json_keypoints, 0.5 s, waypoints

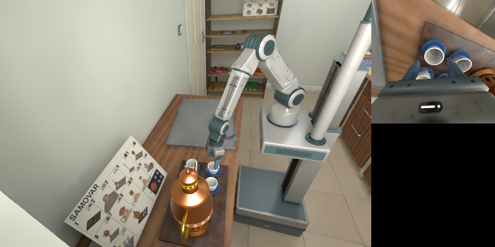R 401 349 104, 9 5 -99, -49 87 0, 71. Camera 304 965 827, 27 -75 -61, -96 -28 -8
{"arm": {"points": [390.2, 343.2, 222.9, 423.3, 309.7, 103.5, 378.7, 388.9, 103.5]}}

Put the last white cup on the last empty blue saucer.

{"arm": {"points": [437.1, 299.4, 297.9, 472.4, 243.8, 178.4, 424.4, 364.6, 178.7]}}
